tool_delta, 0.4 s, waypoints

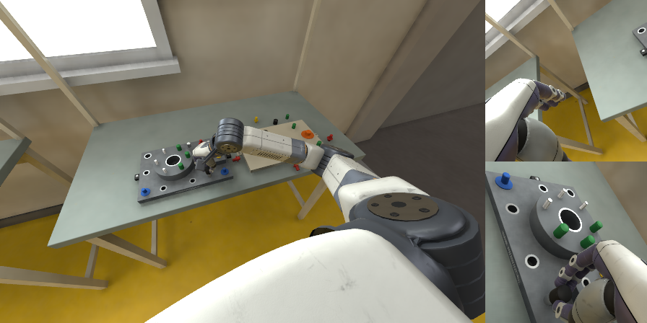R -128 479 365, 0 100 0, -85 0 53, 14, tips 13 31 124, 24 60 126, 7 61 125, -10 43 56, -22 41 51. L -504 217 19, 0 100 0, 47 0 -88, 96, tips 15 12 123, 21 -106 124, 4 -106 125, -13 -107 122, -28 -104 102. Base. Head -28 50. Camera 542, 0 77 64, 100 0 0

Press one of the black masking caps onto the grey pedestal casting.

R500498524500500500486t504523492i498488495m499489495r500500500l500500500 L500500500 B500500500 E504499
